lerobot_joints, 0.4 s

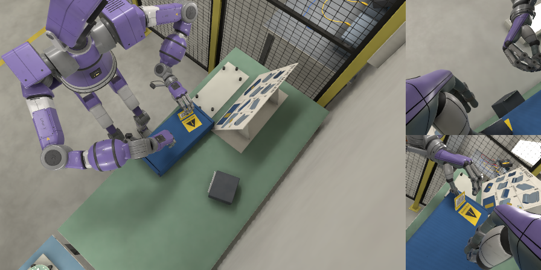R joints 91 27 -81 91 94 -54 -35, 465 54 131, 0 7 -100, -1 100 7, 0, tips 14 45 123, 21 50 125, 5 49 124, -13 51 122. L joints 30 75 -71 132 -70 -65 119, 394 226 121, 78 -8 -63, -62 6 -78, 44, tips 15 -15 125, 21 -74 126, 4 -73 126, -12 -74 122. Torso joints 473. Base. Camera 869 -97 1349, -25 23 -94, 64 77 2
{"right_j1.pos": 90.8, "right_j2.pos": 26.9, "right_j3.pos": -80.9, "right_j4.pos": 91.3, "right_j5.pos": 94.1, "right_j6.pos": -54.5, "right_j7.pos": -34.6, "right_grip.pos": 0, "right_thumb_x.pos": 14.1, "right_thumb_y.pos": 44.5, "right_thumb_z.pos": 122.9, "right_index_x.pos": 21.5, "right_index_y.pos": 50.0, "right_index_z.pos": 125.2, "right_middle_x.pos": 5.1, "right_middle_y.pos": 49.4, "right_middle_z.pos": 124.4, "right_ring_x.pos": -12.9, "right_ring_y.pos": 50.7, "right_ring_z.pos": 121.8, "left_j1.pos": 30.1, "left_j2.pos": 74.6, "left_j3.pos": -70.9, "left_j4.pos": 131.9, "left_j5.pos": -69.9, "left_j6.pos": -65.5, "left_j7.pos": 119.2, "left_grip.pos": 46, "left_thumb_x.pos": 15.0, "left_thumb_y.pos": -14.6, "left_thumb_z.pos": 124.9, "left_index_x.pos": 21.3, "left_index_y.pos": -74.0, "left_index_z.pos": 125.9, "left_middle_x.pos": 4.0, "left_middle_y.pos": -73.4, "left_middle_z.pos": 125.6, "left_ring_x.pos": -12.2, "left_ring_y.pos": -73.7, "left_ring_z.pos": 121.8, "t1.pos": 472.6, "forward.pos": 0.0, "left.pos": 0.0, "turn_left.pos": 0.0}

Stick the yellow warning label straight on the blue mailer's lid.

{"right_j1.pos": 90.8, "right_j2.pos": 26.9, "right_j3.pos": -80.9, "right_j4.pos": 91.3, "right_j5.pos": 94.1, "right_j6.pos": -54.5, "right_j7.pos": -34.6, "right_grip.pos": 0, "right_thumb_x.pos": 18.2, "right_thumb_y.pos": 69.5, "right_thumb_z.pos": 110.3, "right_index_x.pos": 19.7, "right_index_y.pos": 33.0, "right_index_z.pos": 117.1, "right_middle_x.pos": 5.1, "right_middle_y.pos": 42.4, "right_middle_z.pos": 120.7, "right_ring_x.pos": -12.9, "right_ring_y.pos": 51.5, "right_ring_z.pos": 121.8, "left_j1.pos": 28.7, "left_j2.pos": 73.7, "left_j3.pos": -71.6, "left_j4.pos": 130.3, "left_j5.pos": -72.3, "left_j6.pos": -66.3, "left_j7.pos": 120.5, "left_grip.pos": 21, "left_thumb_x.pos": 15.0, "left_thumb_y.pos": -29.2, "left_thumb_z.pos": 123.9, "left_index_x.pos": 21.3, "left_index_y.pos": -64.3, "left_index_z.pos": 125.0, "left_middle_x.pos": 4.0, "left_middle_y.pos": -64.8, "left_middle_z.pos": 124.7, "left_ring_x.pos": -12.2, "left_ring_y.pos": -62.5, "left_ring_z.pos": 121.9, "t1.pos": 472.6, "forward.pos": -0.1, "left.pos": 0.0, "turn_left.pos": 0.0}
